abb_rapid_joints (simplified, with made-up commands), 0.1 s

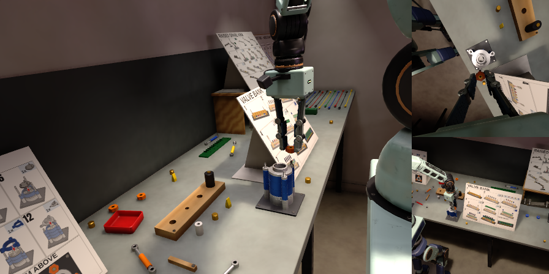R joints 26 14 -23 129 8 39 -134, 272 -264 159, 0 0 -100, 98 -19 0, 25. Torso joints 392. Base. Camera 112 389 411, 50 -80 -31, -86 -49 -12
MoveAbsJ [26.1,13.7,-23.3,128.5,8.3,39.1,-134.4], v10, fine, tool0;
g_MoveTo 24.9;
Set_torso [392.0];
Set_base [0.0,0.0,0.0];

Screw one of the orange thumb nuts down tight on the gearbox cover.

MoveAbsJ [26.8,15.0,-22.7,129.2,9.5,37.5,-135.5], v100, fine, tool0;
g_MoveTo 0.0;
Set_base [-0.2,0.0,0.0];
